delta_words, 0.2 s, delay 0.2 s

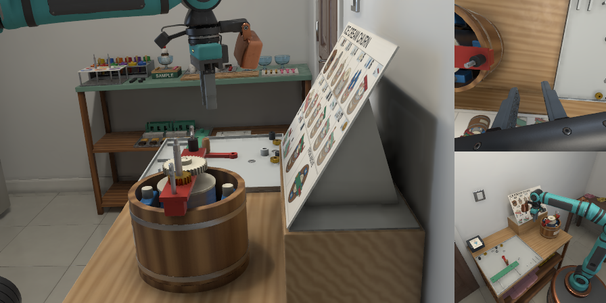R -53 226 1011, 0 100 0, -23 1 97, 34. Camera 1284, -2 32 95, 100 7 0

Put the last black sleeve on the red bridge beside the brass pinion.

R right 41 down 48 away 127 tipaway 1 cw 26
